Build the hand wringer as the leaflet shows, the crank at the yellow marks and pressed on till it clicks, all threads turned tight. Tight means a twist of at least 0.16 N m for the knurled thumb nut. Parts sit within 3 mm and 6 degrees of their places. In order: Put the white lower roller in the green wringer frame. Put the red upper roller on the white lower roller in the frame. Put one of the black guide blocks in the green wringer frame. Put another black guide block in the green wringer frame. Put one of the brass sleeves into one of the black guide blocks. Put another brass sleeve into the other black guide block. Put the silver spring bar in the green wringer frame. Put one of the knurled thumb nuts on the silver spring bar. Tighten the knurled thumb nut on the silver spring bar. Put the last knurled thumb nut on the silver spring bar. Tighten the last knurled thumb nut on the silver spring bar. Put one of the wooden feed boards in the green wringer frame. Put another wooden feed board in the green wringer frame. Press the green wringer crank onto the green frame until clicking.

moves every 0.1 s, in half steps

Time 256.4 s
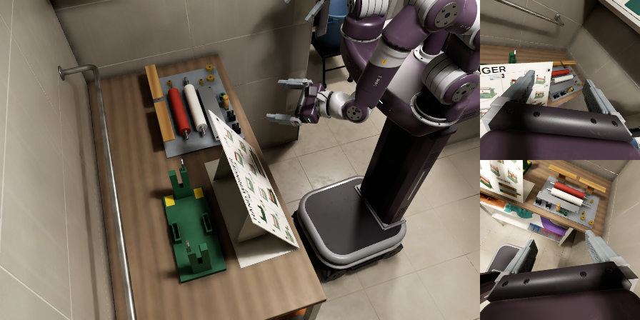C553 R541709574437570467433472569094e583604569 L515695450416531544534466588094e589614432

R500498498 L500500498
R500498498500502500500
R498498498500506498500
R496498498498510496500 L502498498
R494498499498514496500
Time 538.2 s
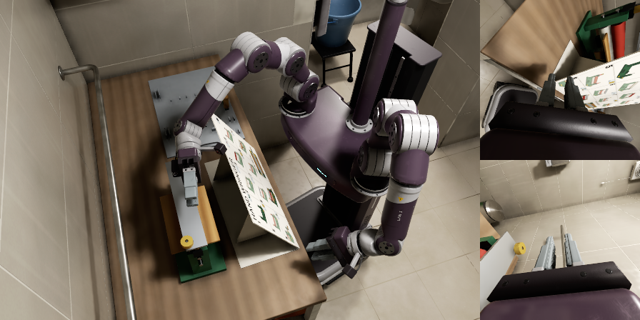C553 R464709378513498401499400502022e500673473 L539767371427566517451432555022e587668394

R498466524
R496440544
R492420558
R491408565
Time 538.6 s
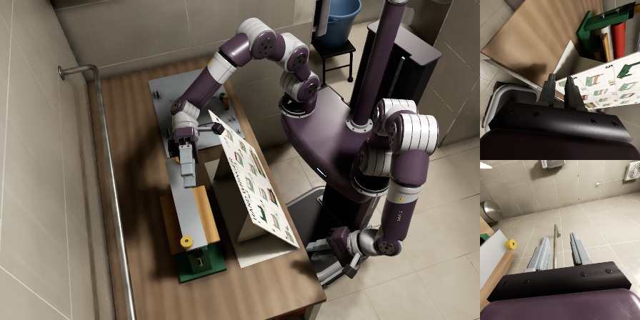C553 R463696388513498401499400502040e503667480 L539767371427566517451432555022e587668394

R491406565500500502500
R491406567500500504500
R489408569501500506500
R487408573501502508500
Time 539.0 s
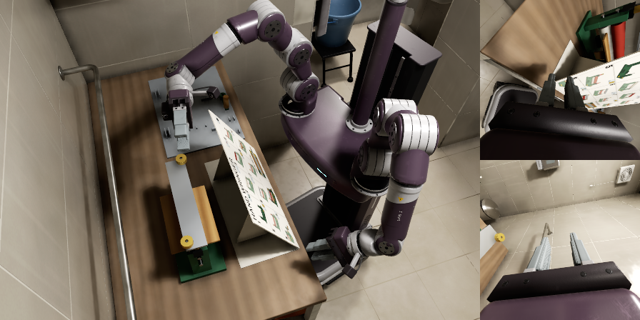C553 R460677402513499401502400502040e510660490 L539767371427566517451432555022e587668394

R487412573501502512500
R486432563500500516500
R483458551502500522500
R480488538503500528500
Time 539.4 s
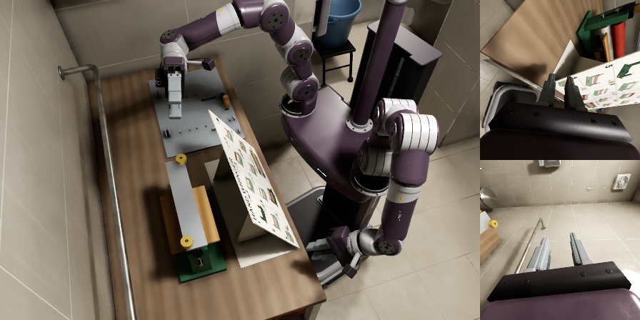C553 R457665414512502401516401500040e513657496 L539767371427566517451432555022e587668394

R481510528503500534500
R481520524502500536500
R481522526504500539500
R481524528506500539500
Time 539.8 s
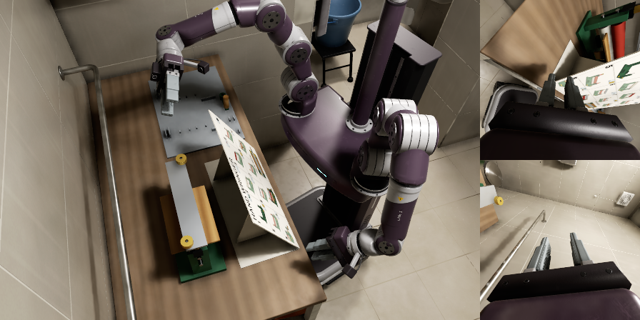C553 R453670419511507401542409498040e511658497 L539767371427566517451432555022e587668394

R481524530506500539500
R481522530506498539500
R481522530506498539500
R483524530506498539500
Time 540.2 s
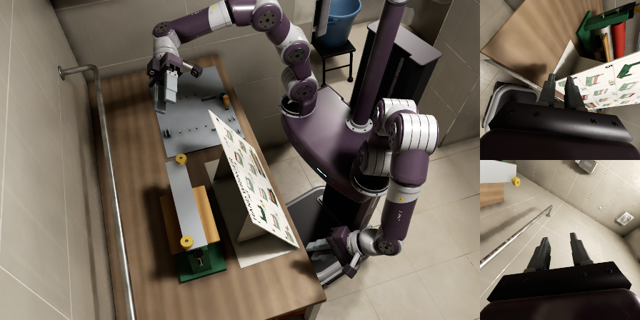C553 R448675425508513401566425495040e509659499 L539767371427566516451432555022e587668394

R483524530506496539500
R485524531506496539500
R483524532506496537500
R484524535506494537500
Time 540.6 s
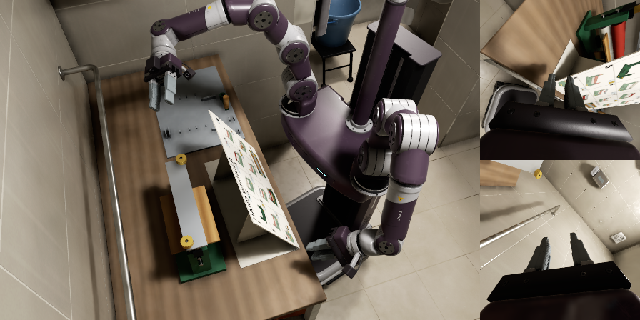C553 R444680431506519402585447495040e507659501 L539767371427566516451432555022e587668394

R484524535508494537500
R486524535508494539500
R486524535508492537500
R488524535506492537500
